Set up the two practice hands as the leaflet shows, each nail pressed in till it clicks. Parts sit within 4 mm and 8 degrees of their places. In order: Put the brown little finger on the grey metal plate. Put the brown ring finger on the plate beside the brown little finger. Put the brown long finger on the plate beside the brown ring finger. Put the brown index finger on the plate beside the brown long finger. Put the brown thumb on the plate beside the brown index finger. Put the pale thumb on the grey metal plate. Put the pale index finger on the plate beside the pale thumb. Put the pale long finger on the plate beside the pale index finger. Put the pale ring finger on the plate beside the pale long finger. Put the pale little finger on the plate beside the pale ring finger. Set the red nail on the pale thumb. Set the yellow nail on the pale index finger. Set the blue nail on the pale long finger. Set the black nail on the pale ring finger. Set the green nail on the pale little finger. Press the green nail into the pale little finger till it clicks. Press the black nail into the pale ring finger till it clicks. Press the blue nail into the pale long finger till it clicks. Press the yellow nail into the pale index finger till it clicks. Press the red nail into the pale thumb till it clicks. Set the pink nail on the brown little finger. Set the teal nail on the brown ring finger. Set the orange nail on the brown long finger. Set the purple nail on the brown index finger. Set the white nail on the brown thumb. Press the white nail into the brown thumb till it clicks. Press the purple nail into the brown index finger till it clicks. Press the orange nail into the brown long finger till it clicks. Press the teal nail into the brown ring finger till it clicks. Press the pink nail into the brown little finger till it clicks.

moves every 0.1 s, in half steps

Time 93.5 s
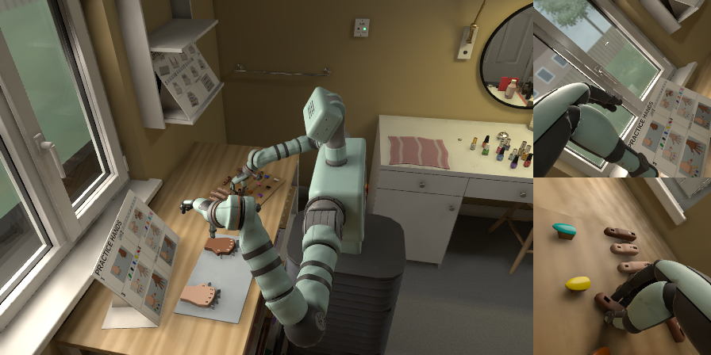C535 R460780623500600500400500494011t513526605i518549605m503551605e553723643 L451668447467591526571542444080t513510603i518411604m503410605e515692385

hold
hold
Ri500492498
hold
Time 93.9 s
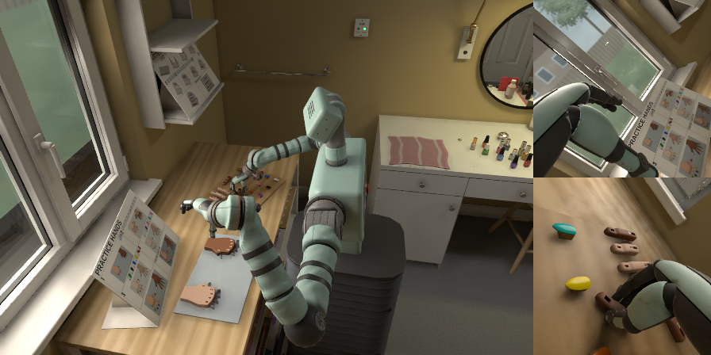C535 R460780623500600500400500494011t513527604i517550605m503551605e553723643 L451668447467591526571542444080t513510603i518411604m503410605e515692385

hold
R501484499
R501470499500498500500
R503462497500490500500
